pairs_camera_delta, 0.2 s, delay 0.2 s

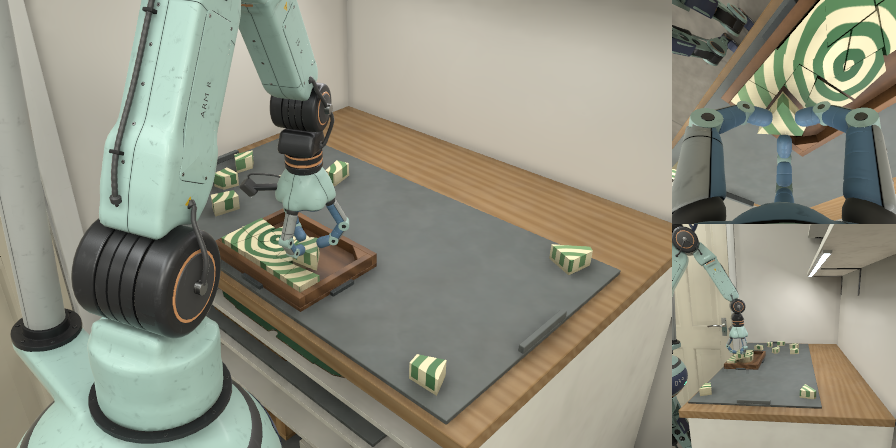R -47 38 1156, 2 85 53, 51 -46 73, 29, tips 0 -23 132, 20 11 132, -19 11 132. Base. Camera 1592, -3 -85 -52

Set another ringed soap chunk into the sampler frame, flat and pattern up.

position x=-1 y=+8 z=+6 rotation rx=-0.1 ry=+0.1 rz=+0.4 grip=-15 thumb thumb_x=+0 thumb_y=+7 thumb_z=-4 index index_x=-10 index_y=-4 index_z=-6 middle middle_x=+8 middle_y=-6 middle_z=-5 | base forward=+0 left=+0 turn_left=+0.0
